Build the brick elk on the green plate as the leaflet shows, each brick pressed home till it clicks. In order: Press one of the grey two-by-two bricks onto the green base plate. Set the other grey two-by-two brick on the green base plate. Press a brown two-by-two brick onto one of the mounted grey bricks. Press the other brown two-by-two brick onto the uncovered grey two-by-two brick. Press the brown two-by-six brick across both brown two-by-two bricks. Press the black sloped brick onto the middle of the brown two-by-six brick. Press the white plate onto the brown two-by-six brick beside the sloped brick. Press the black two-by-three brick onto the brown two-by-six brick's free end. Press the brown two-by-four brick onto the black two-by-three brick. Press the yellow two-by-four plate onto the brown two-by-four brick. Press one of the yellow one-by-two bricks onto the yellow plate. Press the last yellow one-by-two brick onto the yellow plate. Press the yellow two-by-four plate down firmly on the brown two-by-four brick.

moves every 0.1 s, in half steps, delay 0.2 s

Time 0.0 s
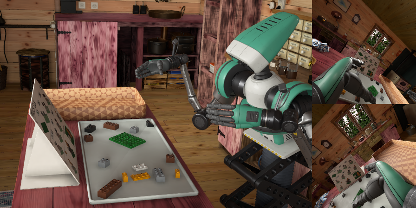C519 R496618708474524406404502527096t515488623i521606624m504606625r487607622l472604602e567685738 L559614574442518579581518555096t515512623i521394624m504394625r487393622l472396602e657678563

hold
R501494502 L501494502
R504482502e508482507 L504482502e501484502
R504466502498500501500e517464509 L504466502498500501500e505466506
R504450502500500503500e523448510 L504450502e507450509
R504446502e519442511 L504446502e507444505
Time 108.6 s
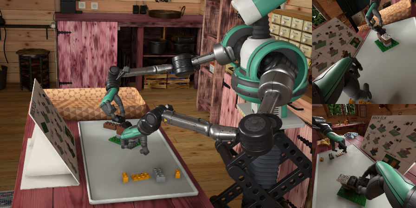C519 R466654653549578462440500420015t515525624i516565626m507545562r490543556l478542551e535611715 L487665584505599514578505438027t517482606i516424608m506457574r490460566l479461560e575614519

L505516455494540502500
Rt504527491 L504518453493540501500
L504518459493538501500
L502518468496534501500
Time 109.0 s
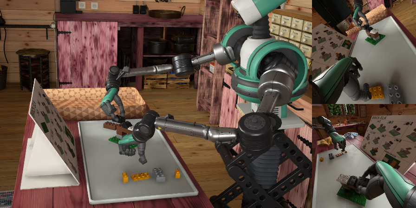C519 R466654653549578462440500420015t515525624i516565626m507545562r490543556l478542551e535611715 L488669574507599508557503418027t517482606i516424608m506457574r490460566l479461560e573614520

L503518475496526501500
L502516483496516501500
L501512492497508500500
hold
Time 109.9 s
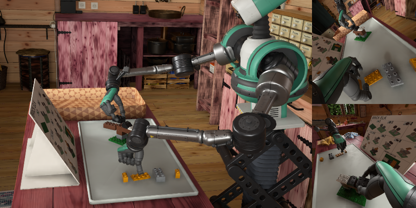C519 R466654653549578462440500420015t516525624i516565626m507545562r490543556l478542551e535611715 L488673567508600504539500408027t517482606i516424608m506457574r490460566l479461560e571615522

hold
R503500500
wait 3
R505502493501502504500
R510506487502504509500
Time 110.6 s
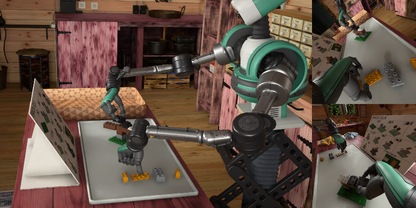C519 R466654653549578462440500420015t516525624i516565626m507545562r490543556l478542551e535611715 L488673567508600504539500408027t517482606i516424608m506457574r490460566l479461560e570615522

R511506489501504507500
R508504494
R503504498
R502506499
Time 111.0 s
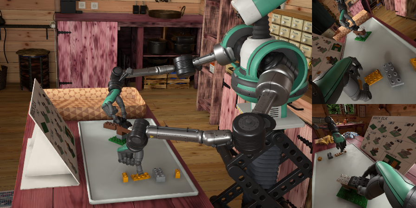C519 R467656651545581462438498422015t516525624i516565626m507545562r490543556l478542551e537613718 L488673567508600504539500408027t517482606i516424608m506457574r490460566l479461560e570615522

R502506499
R500506500
R500510500
R500514500
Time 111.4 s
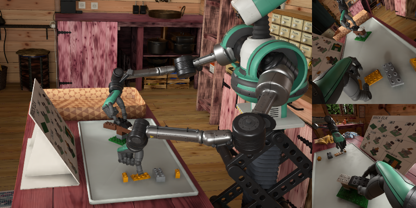C519 R468657651545581462438498422015t516525624i516565626m507545562r490543556l478542551e537613718 L488673567508600504539500408027t517482606i516424608m506457574r490460566l479461560e570615522

R502520499
R503526500t500528491i504473489
R503526500
R503528500
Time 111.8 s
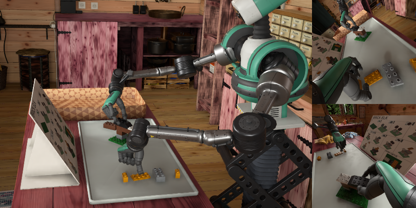C519 R467658651545581461438497422015t517524624i516565625m507545562r490543556l478542551e537614717 L488673567508600504539500408027t517482606i516424608m506457574r490460566l479461560e570615522

hold
R504526499
hold
L497500500
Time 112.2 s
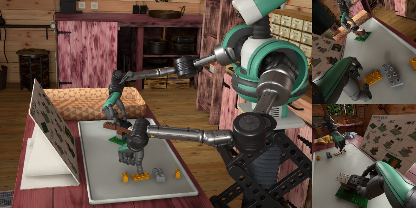C519 R467659651545580461438497422015t519524624i519564625m507545562r490543556l478542551e537614716 L488673568508600504539500408027t517482606i516424608m506457574r490460566l479461560e570615522

R504522499t499530490i501471488
R504514499t500532489i502470487
R504504499t499524493i500475491
R504502499t500508498i500492498
R501502502t502500500i504500500
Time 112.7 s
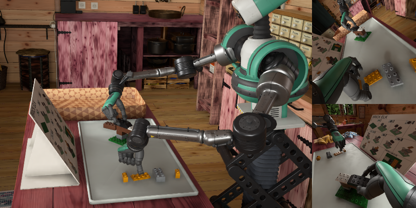C519 R467658651545580461438497422016t517524624i515564625m507545562r490543556l478542551e537614717 L488673567508600504539500408027t517482606i516424608m506457574r490460566l479461560e570615522

R501502502t503499500i504501500
R503498500t502499500i502502500
R502492499t501498500i501502500
R500486500t499495500i500506500m500499502r500499501l500499501
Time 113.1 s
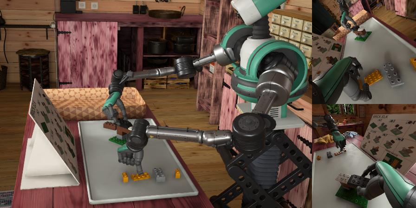C519 R468658651545580462438498422019t519522624i519566626m507545562r490543556l478542551e537614717 L488673567508600504539500408027t517482606i516424608m506457574r490460566l479461560e570615522

R498476501t498495500i498507500m500499506r500498504l500500503
R498472504t497499500i497505500l500499504
R491468515502498503500t497498500i497505500m499500506r500499507l501497504
R483472531505496506500m499500506l501498505e491476507
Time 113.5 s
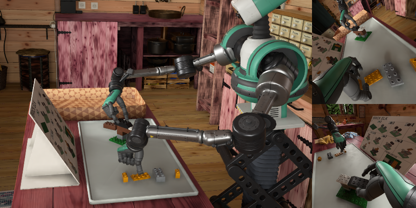C519 R468654651545581462438498422026t517518624i517574626m507544567r490541559l478541554e537613718 L488673567508600504539500408027t517482606i516424608m506457574r490460566l479461560e570615522

R471484553510492513500i499503500r500500504e488472504
R464500571515488519500m500500503r500500502e486474498
R461514579516484523500l500500502e485478491
R461522579516484523500r500500501
